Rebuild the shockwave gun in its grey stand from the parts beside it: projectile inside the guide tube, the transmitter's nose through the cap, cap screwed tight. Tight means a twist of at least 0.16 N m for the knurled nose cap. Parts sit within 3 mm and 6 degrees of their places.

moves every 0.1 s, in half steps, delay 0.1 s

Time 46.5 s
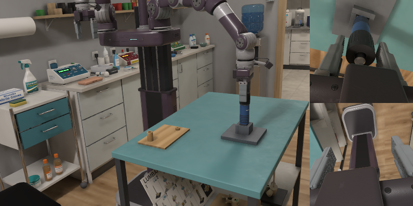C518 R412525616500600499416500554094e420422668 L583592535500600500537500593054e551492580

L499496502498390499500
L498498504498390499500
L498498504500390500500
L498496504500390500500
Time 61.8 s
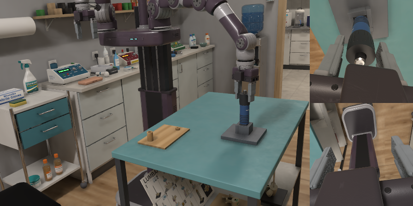C518 R412525616500600499416500554094e420422668 L583593535500600500437500577054e551492579

hold
hold
hold
L498498504500500500460
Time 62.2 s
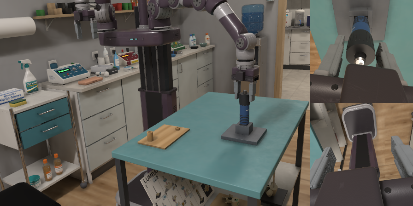C518 R412525616500600499416500554094e420422668 L583592535500600500430500572054e551492579

L498498504500500500460
L498498504500500500460
hold
L500498504500522500500
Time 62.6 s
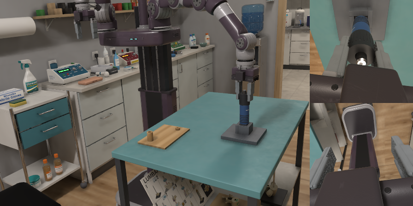C518 R412525616500600499416500554094e420422668 L583593535500600500430500572040e551491579

L500498504500562500500
L498498504500590500500
L498498504500598500500
L498498504500598500500
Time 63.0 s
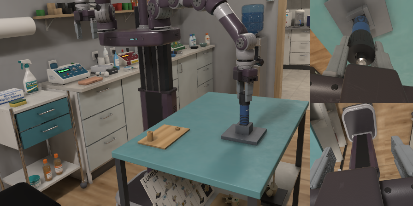C518 R412525616500600499416500554094e420422668 L583593535500600500473500596040e551492579

L498498504500598500500
L498498504499598502500
L498498504499598502500
L498498504499576502500
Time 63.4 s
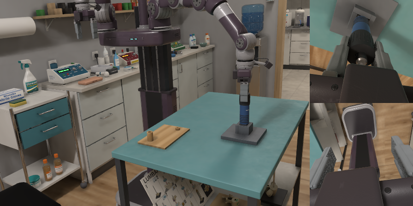C518 R412525616500600499416500554094e420422668 L583593535500600500545500590040e551491579

L498498504499538502500
hold
hold
L498498504500508500529
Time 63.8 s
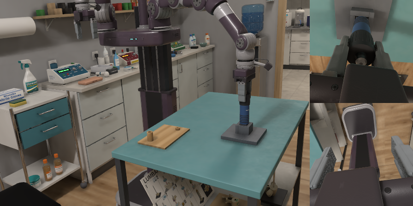C518 R412525616500600499416500554094e420422668 L583593535500600500564500577040e551491579

hold
hold
L499496502500502500500
L499492502
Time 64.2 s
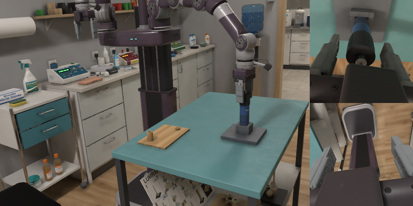C518 R412525616500600499416500554094e420422668 L583593536500600500566500575069e551492579

L501472503
L501448503500498500500
L503420506500488500500
L511406513500476500500
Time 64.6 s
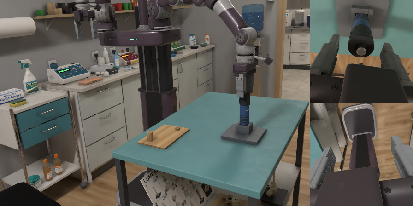C518 R412525616500600499416500554094e420422668 L583585536500600500565500576069e551487580

L537422532500470500500
L560450549502468501500
L560474549502474501500
L548486538502482501500
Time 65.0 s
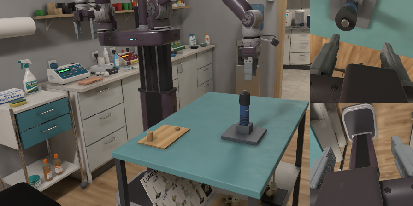C518 R412525616500600499416500554094e420422668 L592571542500600500547500588069e554475585

L525494521500490500500
hold
hold
hold
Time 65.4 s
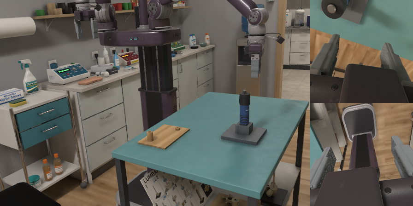C518 R412525616500600499416500554094e420422668 L597570546499600500541501591069e557475588

hold
L501498503
hold
L501498503
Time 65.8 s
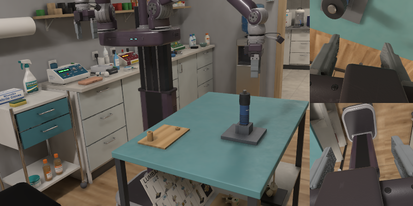C518 R412525616500600499416500554094e420422668 L597570546500600500541500591069e557475588

hold
hold
hold
hold
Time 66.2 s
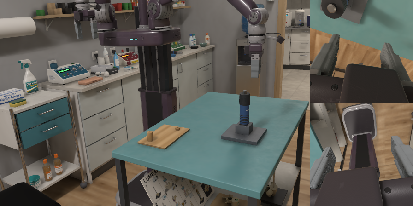C518 R412525616500600499416500554094e420422668 L597570546500600500541500591069e557475588

hold
hold
hold
hold
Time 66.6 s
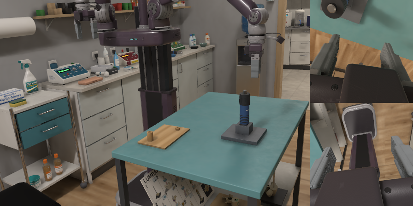C518 R412525616500600499416500554094e420422668 L597570546500600500541500591069e557475588

done
